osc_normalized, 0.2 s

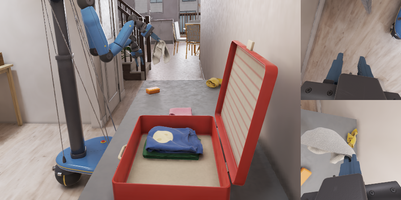R 555 -97 355, 76 -7 -64, 64 -6 77, 3. L 471 262 112, 26 0 -97, -97 0 -26, 36. Base. Camera 109 -2039 574, 18 93 -32, 98 -20 -4

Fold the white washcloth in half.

[0.007, -0.017, 0.128, 0.003, -0.002, 0.042, 1.00, 0.000, 0.000, 0.000, 0.000, 0.000, 0.000, 0.24, 0.000, 0.000, 0.000]
